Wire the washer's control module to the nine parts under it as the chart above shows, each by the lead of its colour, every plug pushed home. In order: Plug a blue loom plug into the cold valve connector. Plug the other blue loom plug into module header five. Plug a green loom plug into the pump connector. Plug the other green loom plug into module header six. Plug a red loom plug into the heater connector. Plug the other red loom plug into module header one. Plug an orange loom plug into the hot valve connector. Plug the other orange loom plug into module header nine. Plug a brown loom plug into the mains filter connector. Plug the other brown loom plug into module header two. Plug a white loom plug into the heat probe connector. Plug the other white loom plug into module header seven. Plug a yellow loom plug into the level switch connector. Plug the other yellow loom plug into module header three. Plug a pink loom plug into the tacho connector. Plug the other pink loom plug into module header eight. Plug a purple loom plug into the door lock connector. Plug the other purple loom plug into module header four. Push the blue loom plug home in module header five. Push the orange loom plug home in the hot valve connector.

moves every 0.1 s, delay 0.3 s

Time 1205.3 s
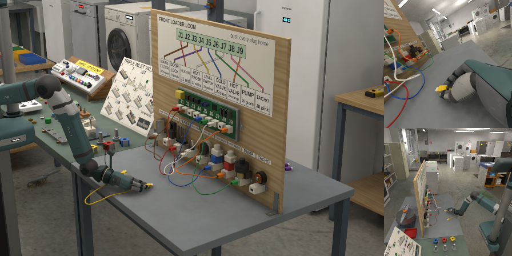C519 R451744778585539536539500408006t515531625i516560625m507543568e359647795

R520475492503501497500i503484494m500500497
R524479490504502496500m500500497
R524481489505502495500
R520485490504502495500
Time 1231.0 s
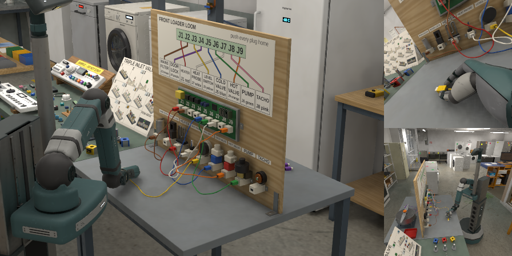C519 R427744810461542582590500543007t515530624i516562626m506543574e415641725

Rt500510497i501490496
Rm500500497
Rt501510497m500500497
Ri501491498m500500497
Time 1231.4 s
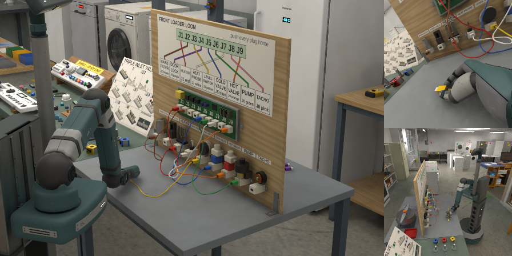C519 R427744810461542582590500543005t515531624i516560625m506543573e415641725

Rm500500497
hold
Rt501506499i501493498m500500498
Rt500502499i500498499m500500501
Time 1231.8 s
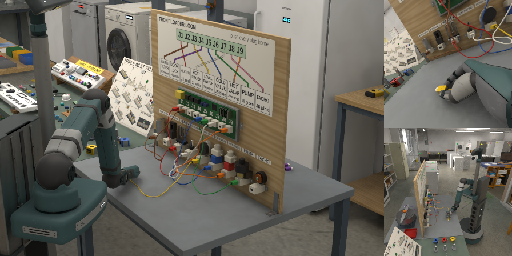C519 R427744810461542582590500543005t515532624i516560625m506544569e415641725

Rt500499500i500501500
Rt500497500i500504500
Rt500496500i500504500
Rt500497500
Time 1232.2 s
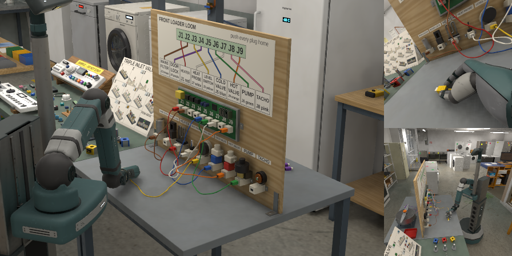C519 R427744810461542582590500543006t515531624i515561625m506544568e415641725

Rt500499500i499504500m500500502
Rt500499500
R500500500m500499503
Ri500501500m500500502
